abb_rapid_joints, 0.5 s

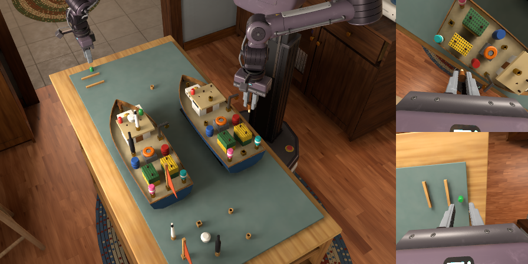R joints 88 45 -124 34 -66 28 -72, 551 -554 79, 0 0 -100, -38 -92 0, 31. L joints 114 43 -119 105 -74 13 -22, 478 206 196, 0 0 -100, 13 -99 0, 17. Torso joints 823. Base. Camera 1334 667 1135, -52 -42 -75, -62 79 -1
T_ROB_R: MoveAbsJ [87.7,45.0,-124.2,33.8,-66.2,28.1,-72.1], vmax, fine, tool0;
T_ROB_R: g_MoveTo 30.5;
T_ROB_L: MoveAbsJ [113.8,42.6,-118.6,105.0,-74.0,13.2,-22.4], vmax, fine, tool0;
T_ROB_L: g_MoveTo 16.5;
Set_torso [823.4];
Set_base [0.0,0.0,0.0];

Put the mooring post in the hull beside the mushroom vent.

T_ROB_L: MoveAbsJ [116.5,24.0,-116.0,104.4,-69.9,19.5,-4.1], vmax, fine, tool0;
T_ROB_L: g_MoveTo 9.9;
Set_base [0.0,0.1,0.0];
